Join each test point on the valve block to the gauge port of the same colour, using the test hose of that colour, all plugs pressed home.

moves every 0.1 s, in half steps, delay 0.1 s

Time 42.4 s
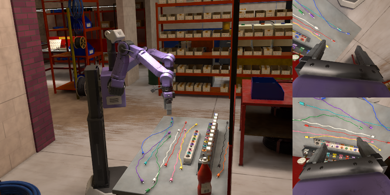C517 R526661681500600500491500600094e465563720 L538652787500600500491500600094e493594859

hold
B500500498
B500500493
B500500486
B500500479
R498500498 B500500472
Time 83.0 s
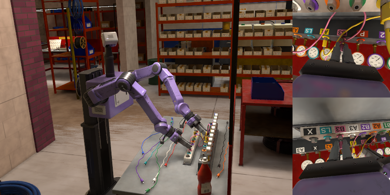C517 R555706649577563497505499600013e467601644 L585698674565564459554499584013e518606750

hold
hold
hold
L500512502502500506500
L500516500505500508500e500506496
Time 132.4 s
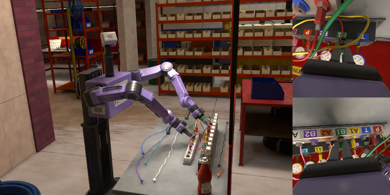C517 R567708688577564497504500600013e477616651 L599700716565564459553500584013e535618801

R500514500500500506500 L500516500502500504500
R500504500500500502514 L500504500500500502514
R500502500 L500502500
R502490500
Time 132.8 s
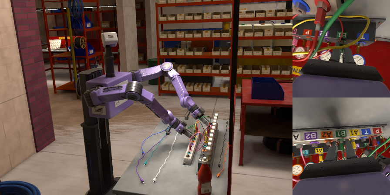C517 R567709688576564497504500600027e477616651 L599701716565564459553500585027e535618802

L498492500
R494494500 L496494500
R486492499500500504500 L492494503502500502500
R472486500500500506500 L487492509504500506500
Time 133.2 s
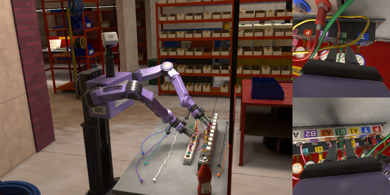C517 R566707688576565497504500600027e477615651 L599700716565564459554500584027e535617802

R448468499501500508500e477446491 L477484516504502506500
R428450497499498508500 L465476522506504506500
R413432486491490515500 L458468531514510505500
R408420472485484521500 L452462537525516508500
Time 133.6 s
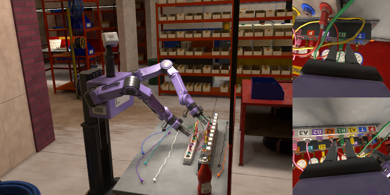C517 R558702687574568497503501600027e474608649 L595697719562567460555499584027e534613804

R413414452480478529500 L453460543533522512500
R422418435478476534500 L457456545537524514500
R447436423480478531500 L467460542535522514500
R473454422482482525500e455422577 L476464538531518512500
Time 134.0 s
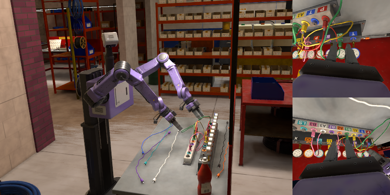C517 R544689680562578497490511599027e462587652 L587690725553577466565489576027e528600805

R493468422485484519500e470472504 L484470533527516510500
R504480414483484521500e475516419 L486470533527516510500
R507492393482480527500 L485464539531520512500
R512502373478476534500 L477454542537524514500
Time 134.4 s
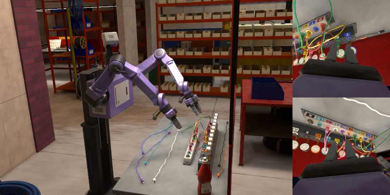C517 R543683667553585495479519596027e455578656 L585685732546585474572482567027e523592805

R515508363476472536500 L471450544539526515500
R519512360476472536500 L462460533541528515500
R519514360476472536500 L455486511541526515500
R513514359476472536500e522568465 L449516491541526515500
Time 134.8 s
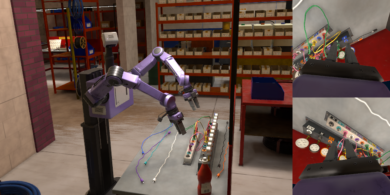C517 R546684644536593490461525588027e453590637 L579678738536593487583475550027e520589809

R501518356474472536500e522562474 L445538484541526515500
R483522357474474536500e517554479 L443550490541526515500
R461526362474474534500 L442552498541528515500
R440528374474474534500 L442552506541528515500
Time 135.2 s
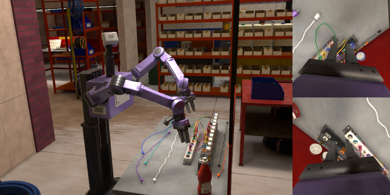C517 R544688618517597480440526576027e457603631 L569685736526596507592473528027e522588796

R420532383474472534500 L442552508541526515500
R407534390474472536500 L442552508539526513500
R399536396474474536500e470508474 L445554510539526513500
R393536403474474536500 L447554512539526515500
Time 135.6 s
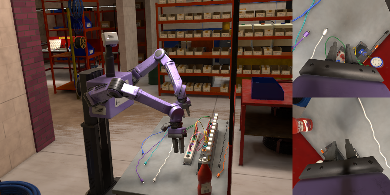C517 R532693601504595469426523563027e455605628 L561692737521595523597476510027e523589788

R390540411474474534500 L451556513541526515500e510534431
R391544421474474536500 L455554511541526515500e509540429
R394548435474474536500 L461554513539526513500
R405550456476474536500 L469548512539526513500
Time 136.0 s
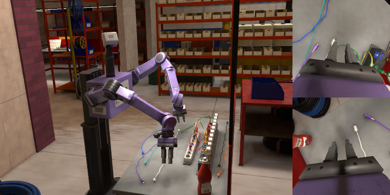C517 R515700586491589455414516548027e450606624 L553701739518589542598485491027e525594776

R420548479476474534500 L477544514537526514500
R440542498480476529500 L485534511535524512500
R458532507483482523500e519508509 L491526509527518510500
R472522508489488517500 L494516506518512507500
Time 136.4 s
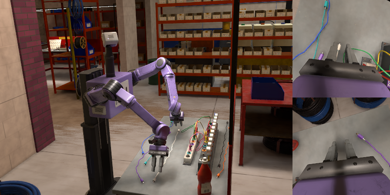C517 R501708582483579442405503532027e451606624 L549709741518579559596497473027e525603763

R484512505 L496510504
R492506505496498504500
R498502502
hold
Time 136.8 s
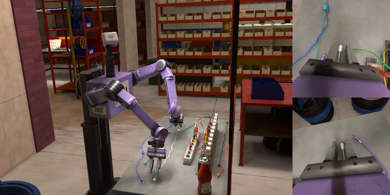C517 R499710583481577439404500530027e452607625 L548710742519577561596500471027e525605762

hold
R500514500 L502512502
R500526500 L502526502
R500538500 L502538502502502500500
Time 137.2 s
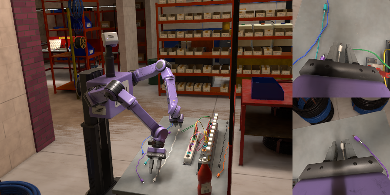C517 R499712583481577439405500530027e453608625 L548712742519577561596500471027e525606761

R502542500 L502542502
R500540500 L502538500e510532495
R500532500 L500532500e508526497
R500520500
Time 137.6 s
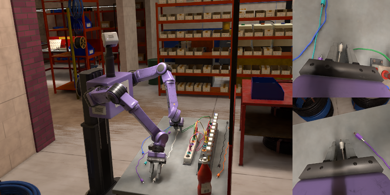C517 R499718583481577439405500530027e455612625 L549718742519576562595500470027e526611760

R500510502500498500500 L500510500
L500504500
R500504500502498500473 L500504500498500500473
R500504500502500500500
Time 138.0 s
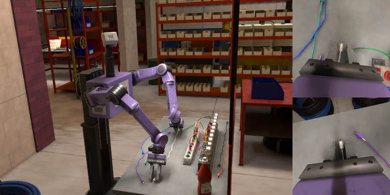C517 R499719583481576438404500529027e456613625 L549719742519576562595500470027e526612759

hold
hold
hold
hold
Le504504506
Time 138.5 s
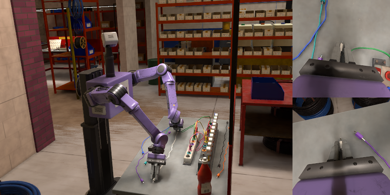C517 R499719583481577439404500529013e456613625 L548719742519576562595500470013e526612759

Le513514517
Le522524529
R504496500 L504498498
R508488499502502498500 L506488494498498500500
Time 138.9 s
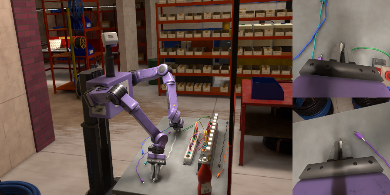C517 R499719583481577439404500529013e456613625 L548719742519576562595500470013e528613761

R514472501505506492500e481484491 L509470487490494499500
R518454505511512483500e467474486 L513450481482490495500
R524438506516518475500e455468481 L514436469471484492500
R533428510522522470500 L515426457465482490500
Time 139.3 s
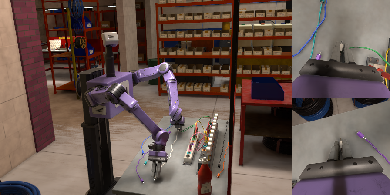C517 R502713583484581444406505534013e452609623 L550713739518581556597496475013e529609767

R541424509524524466500 L516424445461478491500
R547424509526526466500 L518424435459478491500
R553424509526526464500 L515428427459478489500
R557424510526526464500 L515430423459478489500
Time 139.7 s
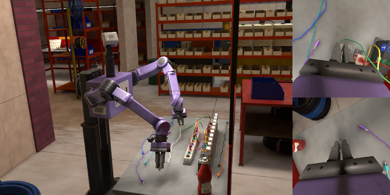C517 R509701585493590457414516549013e444604621 L553700729518591538598486489013e527600773

R559424510524526464500e471490490 L513434419459478489500
R561428510524526464500 L514436415459476489500
R561428510524526464500 L512440413459478489500
R563428508526526464500 L512442409459478489500e490484503
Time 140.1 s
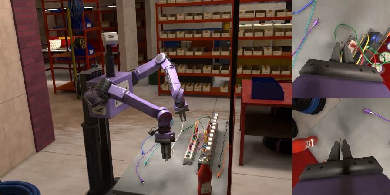C517 R519688587507595470427525564013e440603620 L556689715520596519597478506013e525595775

R565428510526526464500 L510444409459478489500e492488501
R569430512526526464500 L508446405459478489500
R571432515524526464500 L508450403459478489500
R573436515524526464500 L506456401457478489500
